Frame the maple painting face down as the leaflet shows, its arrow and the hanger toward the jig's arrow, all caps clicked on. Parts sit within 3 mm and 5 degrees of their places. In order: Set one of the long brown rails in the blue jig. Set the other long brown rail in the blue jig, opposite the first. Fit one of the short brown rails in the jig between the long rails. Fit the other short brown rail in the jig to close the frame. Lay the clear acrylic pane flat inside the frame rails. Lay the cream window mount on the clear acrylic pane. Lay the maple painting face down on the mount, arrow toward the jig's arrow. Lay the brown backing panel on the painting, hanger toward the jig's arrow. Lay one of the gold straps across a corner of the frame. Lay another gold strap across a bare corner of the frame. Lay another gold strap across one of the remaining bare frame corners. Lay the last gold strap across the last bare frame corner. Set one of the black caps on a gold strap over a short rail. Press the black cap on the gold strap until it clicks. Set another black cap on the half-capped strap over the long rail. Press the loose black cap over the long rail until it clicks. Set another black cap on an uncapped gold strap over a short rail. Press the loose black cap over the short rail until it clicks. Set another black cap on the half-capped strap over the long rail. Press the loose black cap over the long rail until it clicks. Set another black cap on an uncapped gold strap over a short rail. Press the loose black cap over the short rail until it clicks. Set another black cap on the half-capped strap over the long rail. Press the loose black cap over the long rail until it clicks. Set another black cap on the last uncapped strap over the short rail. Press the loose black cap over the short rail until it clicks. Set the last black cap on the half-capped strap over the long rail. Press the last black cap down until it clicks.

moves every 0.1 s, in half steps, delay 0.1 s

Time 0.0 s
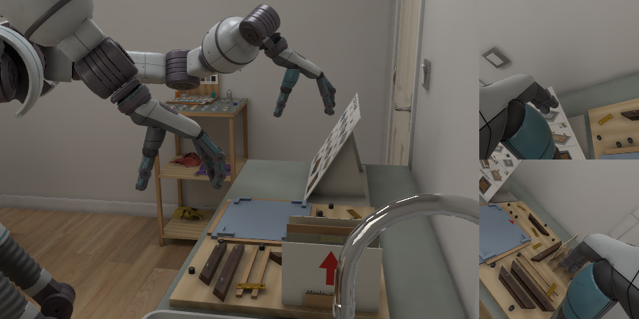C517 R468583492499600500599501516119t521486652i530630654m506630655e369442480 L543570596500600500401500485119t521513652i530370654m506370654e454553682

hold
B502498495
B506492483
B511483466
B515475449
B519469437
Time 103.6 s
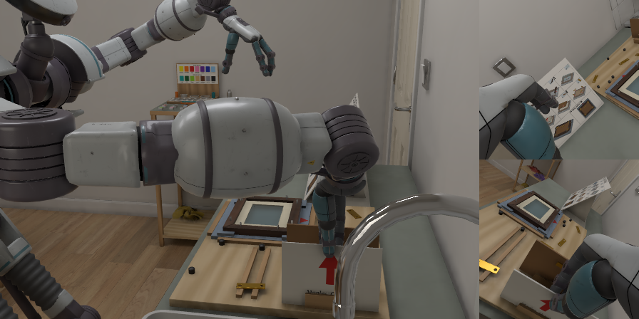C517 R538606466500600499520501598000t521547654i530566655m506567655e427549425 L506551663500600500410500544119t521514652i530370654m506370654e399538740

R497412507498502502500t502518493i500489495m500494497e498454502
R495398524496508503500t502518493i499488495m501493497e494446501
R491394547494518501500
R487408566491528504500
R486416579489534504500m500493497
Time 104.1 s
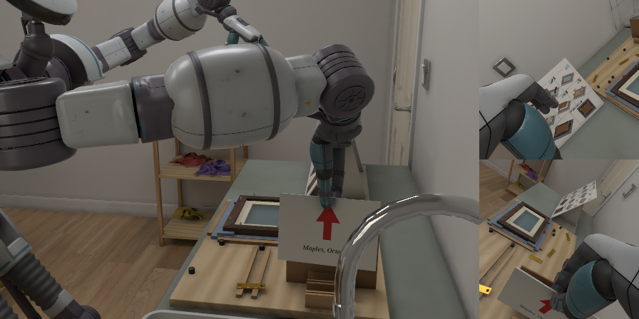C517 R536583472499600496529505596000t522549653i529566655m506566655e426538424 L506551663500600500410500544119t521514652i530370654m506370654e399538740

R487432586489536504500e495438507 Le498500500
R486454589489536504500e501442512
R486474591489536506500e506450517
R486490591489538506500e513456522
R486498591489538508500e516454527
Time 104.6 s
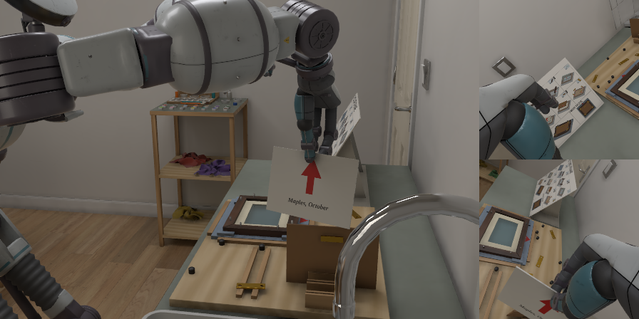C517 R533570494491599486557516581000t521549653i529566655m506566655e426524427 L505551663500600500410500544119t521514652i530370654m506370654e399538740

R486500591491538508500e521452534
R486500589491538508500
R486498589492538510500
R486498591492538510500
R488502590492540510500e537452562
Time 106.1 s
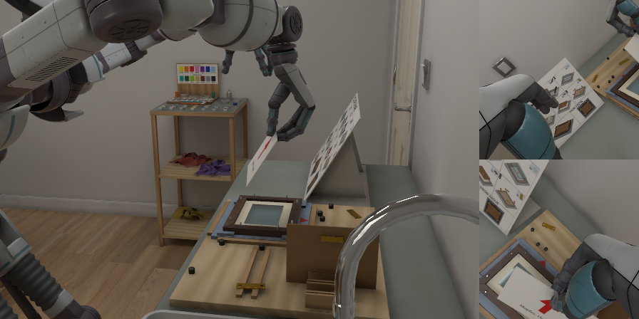C517 R520578561451587499587549495000t521549653i529566655m506566655e451498472 L505551663500600500410500544119t521514652i530370654m506370654e399538740

R493584544500522508500e531530539
R495580524
R498568509500504500500
R500558500
R500538500
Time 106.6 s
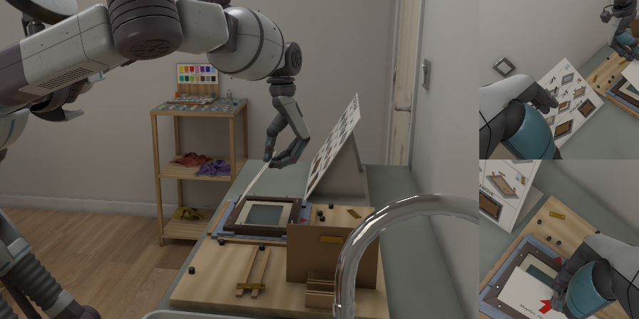C517 R519598569447585506583553483000t521549653i529566655m506566655e459506480 L506551663500600500410500544119t521514652i530370654m506370654e399538740

R500518500
R500504500
hold
hold
R502510500500496498500e500500502
R502520502499494496500e503504504
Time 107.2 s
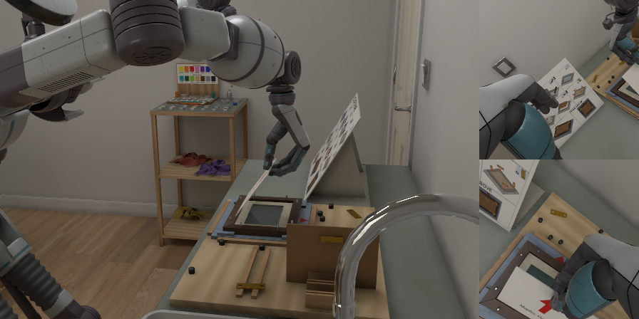C517 R519602570447585506583553483000t521549653i529566655m506566655e460509480 L506551663500600500410500544119t521514652i530370654m506370654e399538740

R503524504500494498500e503504505
R501520504e505510503
R498514502502500500500e501508496
R496508501504504499500
R495502495505504497500
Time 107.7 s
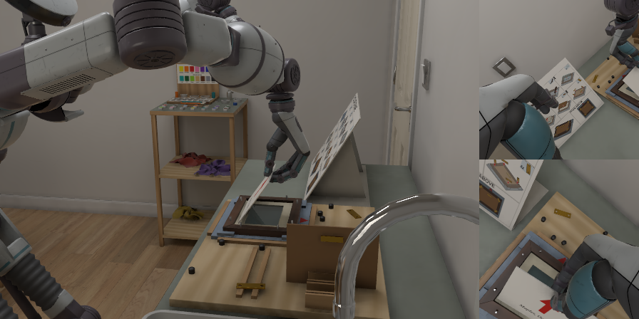C517 R519607570448585504584552486000t521549653i529566655m506566655e461511481 L506551663500600500410500544119t521514652i530370654m506370654e399538740

R491504494508504498500
R487504495
R487502497502502500500
R492502500
R496500501t501517494m501493496
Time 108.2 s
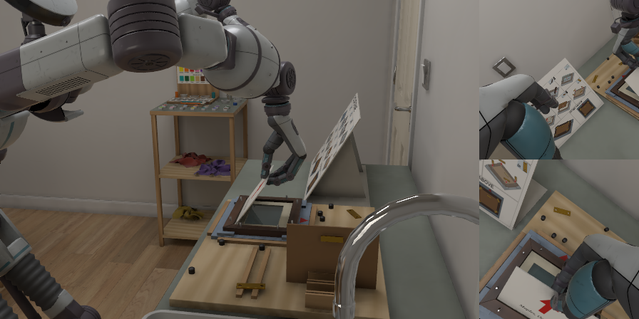C517 R517607569450586509585551486000t521549653i529566655m506566655e459511476 L506551663500600500410500544119t521514652i530370654m506370654e399538740

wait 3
Rt500509497i500494498m500496498
R500502500t499500500i500499500m499500500
Rt500499500i500501500m500501500
R500502500
Rt500499500i500501500m501501500
Ri500501500m500501500
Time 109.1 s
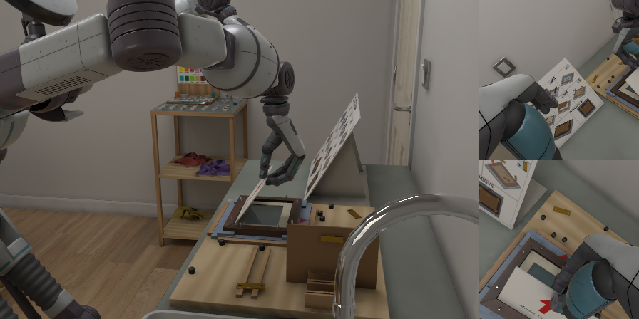C517 R517608569450586509585551486001t521547653i529568655m506568655e459511476 L506551663500600500410500544119t521514652i530370654m506370654e399538740

Rt500495500i500505500m500506500
Rt500491500i500510500m500509500
Rt500489500i500511500m500511500
Rt500491500i500509500m500509500
Rt500495500
hold
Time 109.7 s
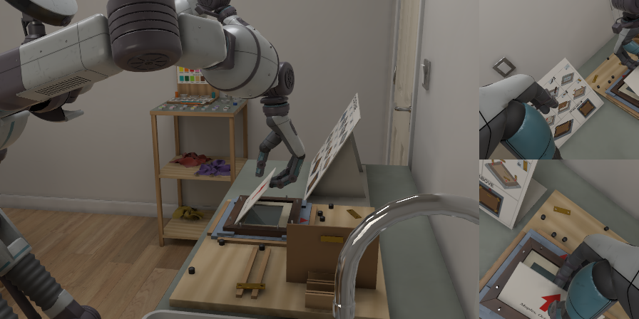C517 R517608569450586509585551486024t521536653i529580655m506580654e459511476 L506551663500600500410500544119t521514652i530370654m506370654e399538740

hold
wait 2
R502500500
hold
R504502499
R508504498
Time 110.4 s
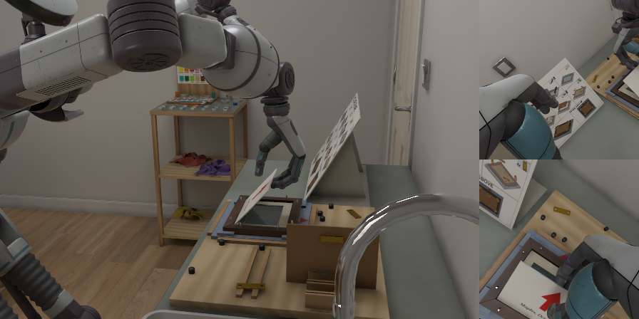C517 R517608569450586509585551486028t521534653i529582655m506582654e459511476 L506551663500600500410500544119t521514652i530370654m506370654e399538740

R518510496
R523518495
R525530495e510518510
R525536495e510520510
R523538495e510522510
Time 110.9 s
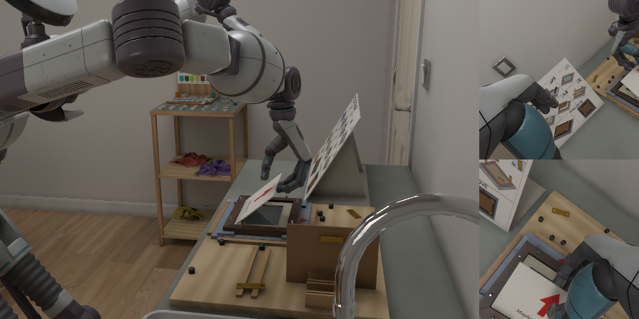C517 R521611568450586509585551486028t521534653i529582655m506582654e461514478 L506551663500600500410500544119t521514652i530370654m506370654e399538740

R520538496e510524508
R518536496
R514530497
R509530496
R508524498
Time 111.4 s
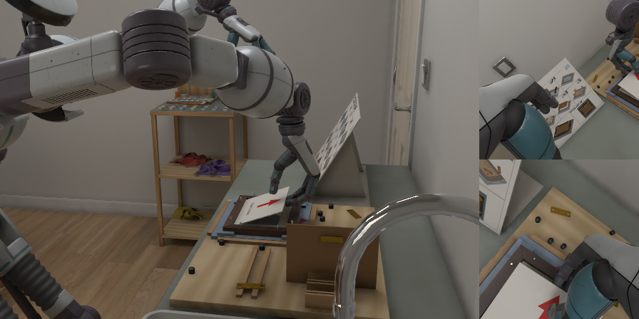C517 R526621567449586509585551486028t521534653i529582655m506582654e463521480 L506551663500600500410500544119t521514652i530370654m506370654e399538740

R506520499
R506516499
R508510498
R510502498
R512496498
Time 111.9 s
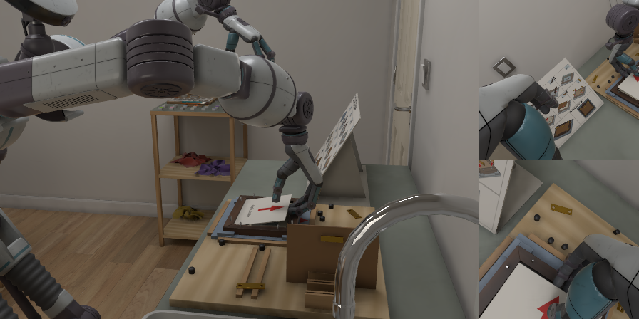C517 R528625567450586509585551486028t521534653i529582655m506582654e464524480 L506551663500600500410500544119t521514652i530370654m506370654e399538740

R510486498e499490504
R508470498e496482503
R506456501e494474501
R506452501
R504464499
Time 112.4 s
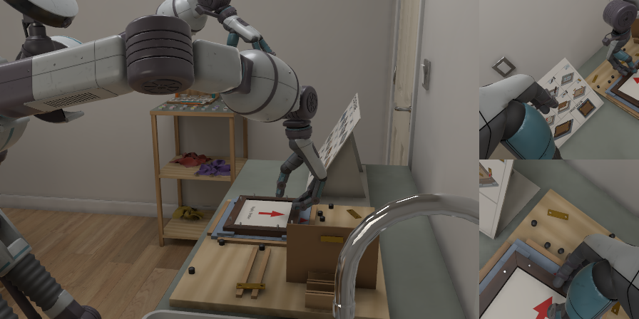C517 R530620566450586509585551485028t521534653i529582655m506582654e464521481 L506551663500600500410500544119t521514652i530370654m506370654e399539740

R500488498
hold
hold
hold
R499496488500492498500t500502500i500497500m499498500
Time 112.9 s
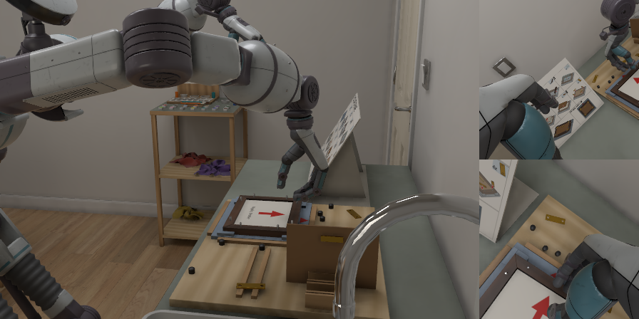C517 R531616566450586509585551486028t521534653i529582655m506582654e463519481 L506551663500600500410500544119t521514652i530370654m506370654e398538740

R503492473499484494500t500505500i500494500m499495500
R505488456500476492500i500494500
R505488448502470489500t500504500m500495500e480496453
R508486439501466487500t500501500i500498499m500499500e474496444
R507484437501464487500t501507498i500494498m500498499e472496443
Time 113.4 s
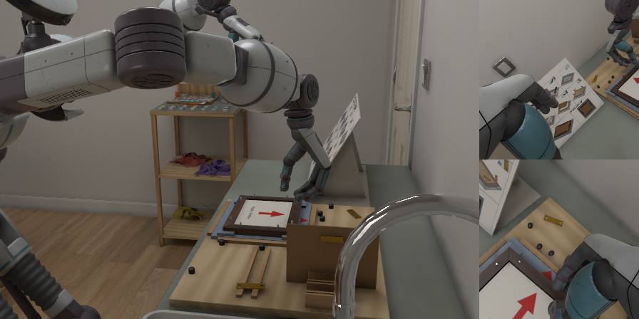C517 R532613557455589500589545502017t521539653i529576655m505576655e459518471 L506551663500600500410500544119t521514652i530370654m506370654e399538740

R509482435501462487500t500502500i501500500m500499500e468502437
R506484433503462487500t500502500i500499500m500498500e466504436
R506486431503464487500t500506498i500496499m500497499
R506484431505464487500t500499500i500501500m501500500
R508484433506462489500i500503501m500501500
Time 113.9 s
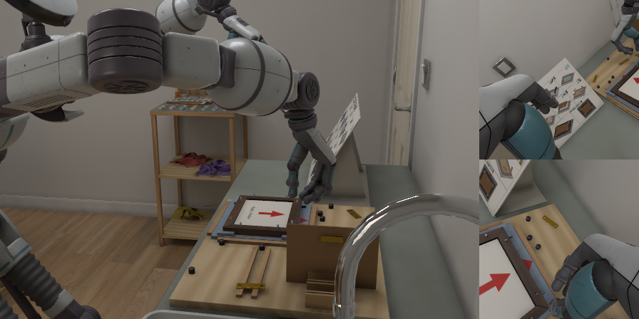C517 R534610542466593490589536529010t522543652i530572654m505574654e453519459 L506551663500600500410500544119t521514652i530370654m506370654e399538740

R508486433506462489500t500496502m500502501e463520440
R506486433506462489500t500498501
R506482431508462488500
R506486431508462490500
R508486429511464492500e465538452
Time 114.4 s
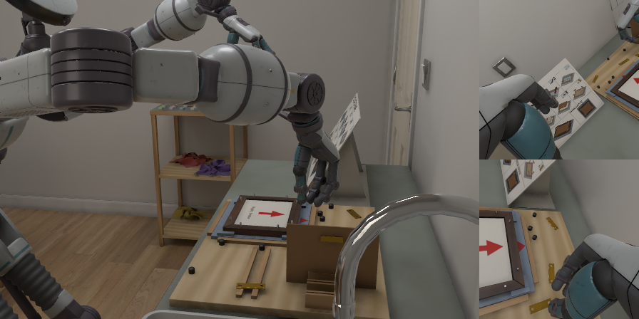C517 R537606524480597485577524559014t521541653i530575655m506575655e443525443 L506551663501600500410501544119t521514652i530370654m506370654e398538740

R508486431511464492500e469532459
R508486431511462492500
R508484433511462492500
R508484429511462492500
R510484429511462494500e488534484
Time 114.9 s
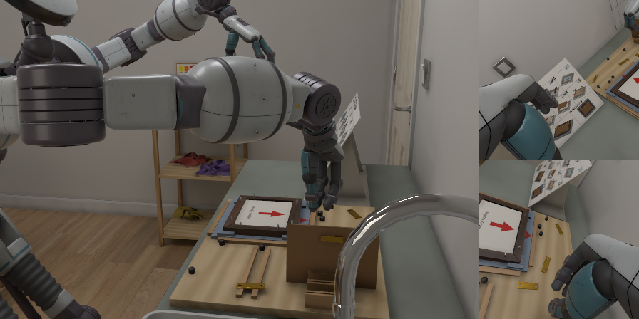C517 R539602507492599490555513583014t521541653i530575655m506575655e435535432 L506551663500600500410500544119t521514652i530370654m506370654e399538740

R508486431511462494500e492528489
R509488435511464496500e497524496
R509490443509468496500
R506502458506476499500
R505514474504486499500
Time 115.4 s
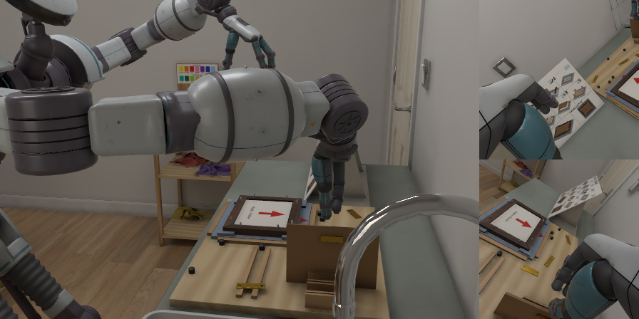C517 R541598489500600499524501597014t521541653i530575655m506575655e433543430 L506551663501600500410500544119t521514652i530370654m506370654e399538740

R504512489
R501506496
hold
hold
hold
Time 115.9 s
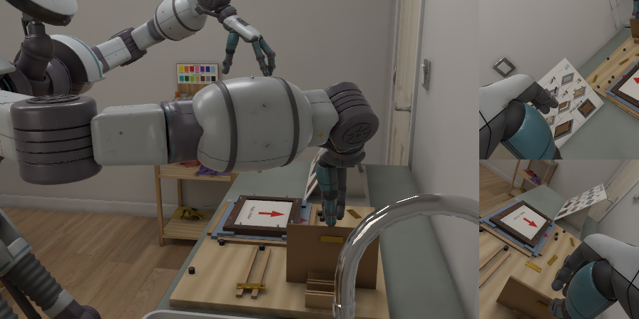C517 R542600487500600501520499598014t521541653i530575655m506575655e433545430 L506551663500600500410500544119t521514652i530370654m506370654e399538740

R500508500
R500516500498500500500
R500524500
R500522500498500500500
R498522498498500500500
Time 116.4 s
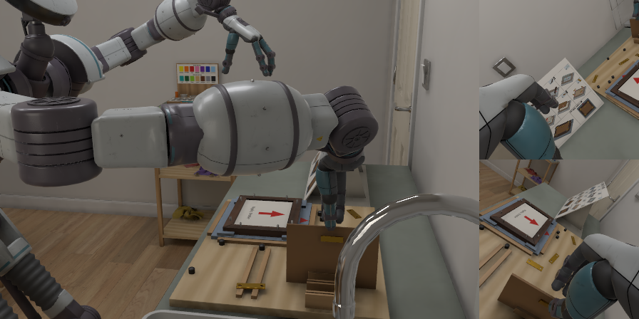C517 R542603487500600500520500598014t521541653i530575655m506575655e434546430 L506551663500600500410500544119t521514652i530370654m506370654e399538740

R498518498
hold
R500504500
hold
hold
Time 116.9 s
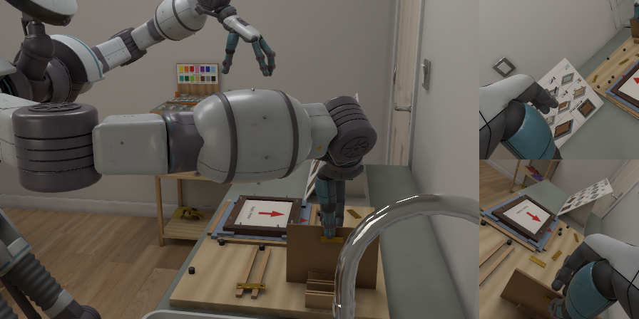C517 R541607487500600499520501598014t521541653i530575655m506575655e433548430 L506551663500600500410500544119t521514652i530370654m506370654e399538740

Rt500503500i500496500m500496500
Rt500505500i500495500m500495500
Rt500505500i500494500m500494500
Rt500504500i500494500m500494500
Rt500504500i500494500m500494500
Rt499500500i500497500m500498500
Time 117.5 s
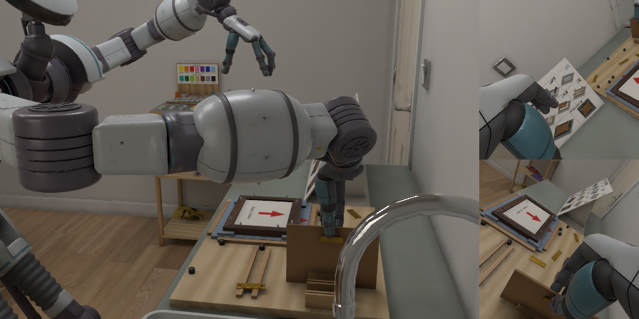C517 R541607487500600499520501598003t522546653i530569655m506569655e433548430 L506551663500600500410500544119t521514652i530370654m506370654e399538740

Rt500507498i500495498m500498499
Rt501514495i500491496m501496497
Rt502520492i499488494m501494496
Ri499489495
R500486500t502519493i499487495m500493497
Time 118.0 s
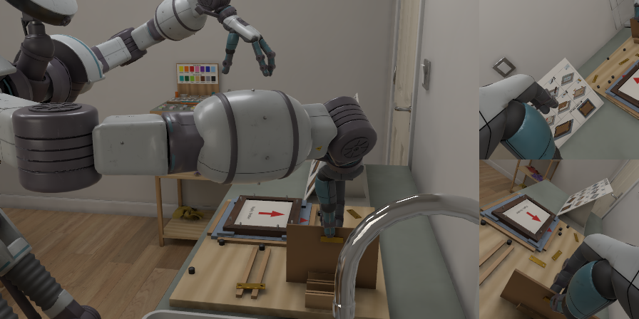C517 R541607487500600499520501598000t521548653i529566654m506567654e433548430 L506551663500600500410500544119t521514652i530370654m506370654e399538740

R500464500t502518494e500476500
R499436504498502500500e498462500
R496412511498504500500e500452502
R492408528494514501500
R486424552491526504500
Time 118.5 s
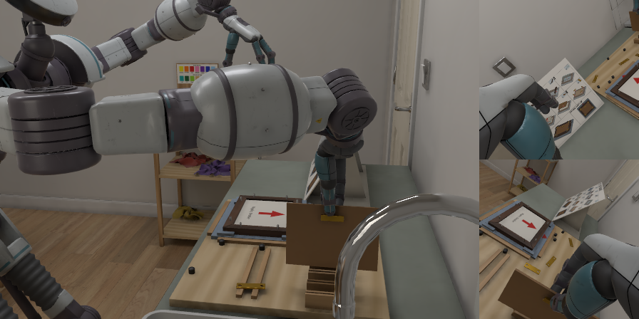C517 R541593488500600498523502597000t521548653i529566655m506567654e433542430 L506551663500600500410500544119t521514652i530370654m506370654e399538740

R482448569489534504500
R481466575487538505500e493442508
R481480575487540505500e501442512
R483488575489540506500e506446519
R483496573489538506500e511452524
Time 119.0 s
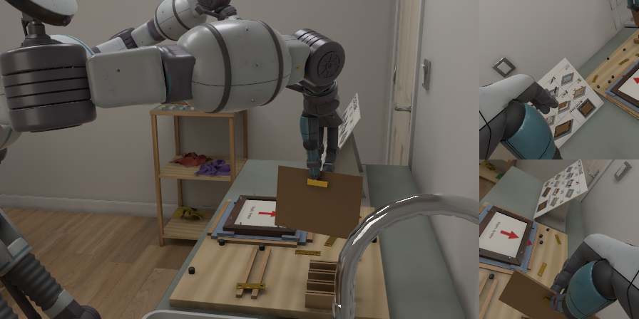C517 R537583505493599488551514585000t521548653i529566655m506567654e432527431 L506551663500600500410500544119t521514652i530370654m506370654e399538740

R483500573489538508500e517452531
R485496575489538508500e520448539
R483500575489538508500e526450546
R483500573490538510500e529454551
R483498573492540510500e528452553
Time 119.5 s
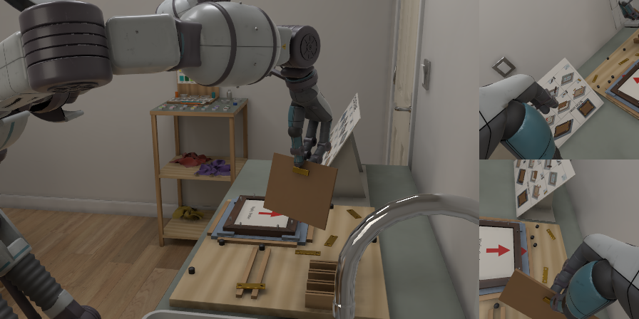C517 R532583523481597483575525561000t521548653i529566655m506567654e437515440 L506551663500600500410500544119t521514652i530370654m506370654e399538740

R485500573492540510500e528456557
R484500571492538512500e532460563
R484500571494538511500e532468563
R484500571494538511500e530468565
R482504571495538513500e531472569
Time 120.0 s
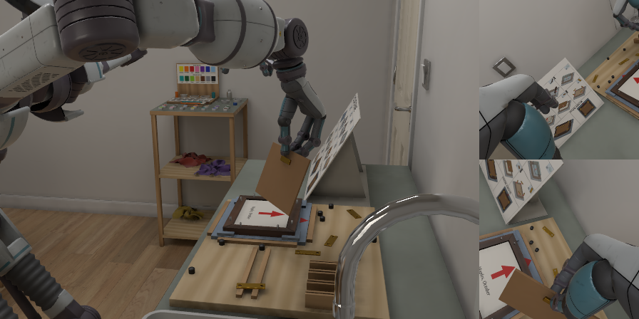C517 R527582541466593486588536531000t521548653i529566655m506567654e445505455 L506551663500600500410500544119t521514652i530370654m506370654e399538740

R484506571495538513500
R484520571497538513500
R484536569497538513500
R483556565499538513500e533508561
R486570560499534513500e532516557
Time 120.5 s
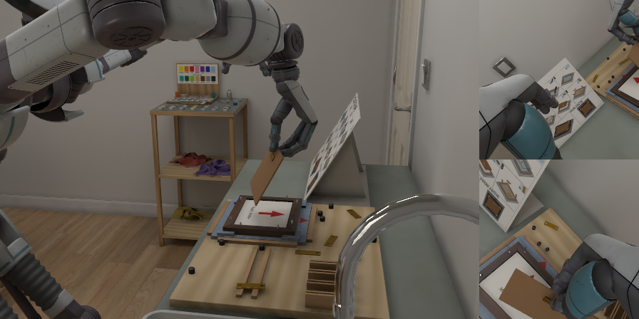C517 R522587560452588496588548499000t521548653i529566655m506567654e452501472 L506551663500600500410500544119t521514652i530370654m506370654e399538740

R488570550500528510500e530524545
R491560535501518506500e522526528
R497536517500510502500
R497518505
R500502500
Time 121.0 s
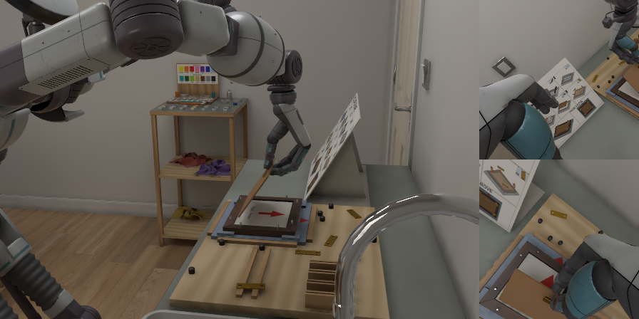C517 R520602569447585505583553483000t521548653i529566655m506567654e459506482 L506551663500600500410500544119t521514652i530370654m506370654e399538740

hold
hold
R502510502500500502500
R503520505501500504500
R504524507501500504500
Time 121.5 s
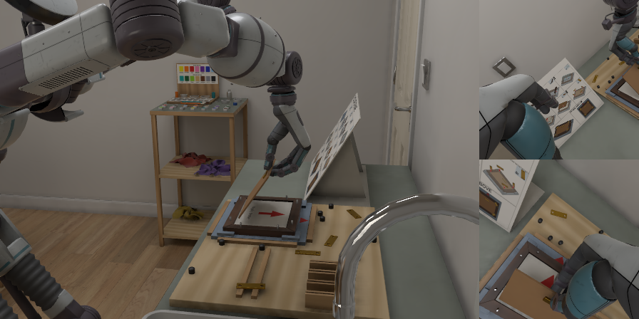C517 R520603570447584506583553484000t521548653i529566655m506567654e459506482 L505551663500600500410500544119t521514652i530370654m506370654e399538740

R502516508
R498510502502502500500
R496504499504504499500
R492504493506504499500
R490504492506504499500
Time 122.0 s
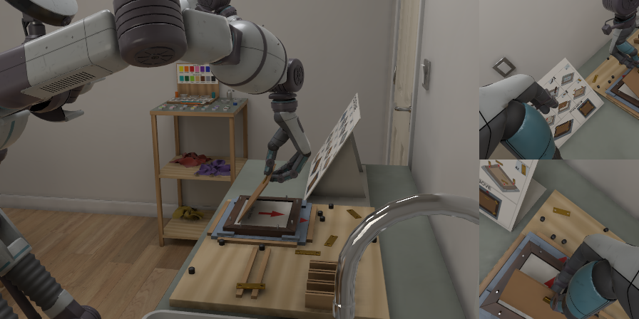C517 R520606571446584508582554483000t521548653i529566655m506567654e461510482 L506551663500600500410500544119t521514652i530370654m506370654e399538740

R489504494
R487502499
hold
R496500501
hold
